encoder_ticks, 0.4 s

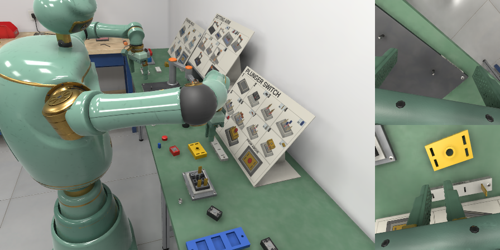R joints 115 35 -115 99 129 -89 90, 495 -177 995, -1 -1 -100, 9 100 -1, 19. L joints 132 87 -120 125 -123 113 -158, 358 401 1027, 1 0 -100, -38 93 0, 110. Torso joints 327. Base. Camera 130 -827 1537, 32 77 -56, 93 -36 4
3357,2446,743,3170,3515,1038,3069,19,3551,3037,685,3466,645,3335,253,110,327,0,0,2048

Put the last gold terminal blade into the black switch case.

3294,2279,773,2955,3541,1031,3032,19,3551,3037,685,3466,645,3335,253,110,326,0,0,2048
